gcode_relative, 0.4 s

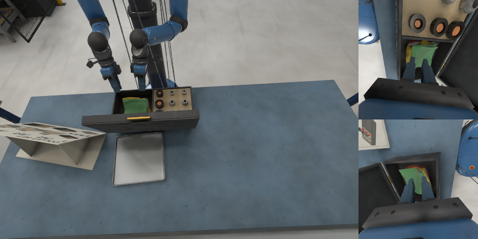R 414 -140 143, 38 5 -92, -93 4 -38, 20. L 420 -15 144, 37 -16 -92, 92 -4 38, 20. Base. Camera 958 143 788, -46 1 -89, 10 99 -4

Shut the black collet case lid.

T1 G91 G1 X0.7 Y-5.0 Z12.2 A0.4 B1.8 C0.1 S20.4
T2 G91 G1 X0.0 Y4.8 Z11.8 A0.8 B1.7 C0.3 S19.5
